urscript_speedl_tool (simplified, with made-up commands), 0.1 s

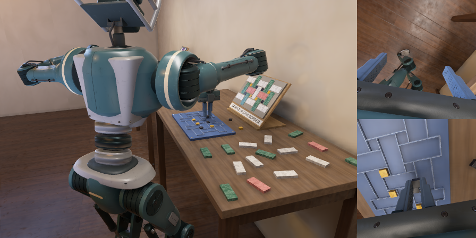R 132 434 1182, 0 100 -1, 96 0 29, 15. L -420 333 1281, 0 100 0, 86 0 50, 110. Base. Camera 485, -1 36 93, 100 3 0

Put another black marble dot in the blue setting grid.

right: speedl(in_tool([0.059, -0.016, 0.010, -0.01, 0.05, 0.03]), a=5)
right: rq_move(255)
left: speedl(in_tool([0.000, 0.000, 0.000, 0.00, 0.00, 0.00]), a=5)
left: rq_move(0)
set_base([0.000, 0.000, 0.00])
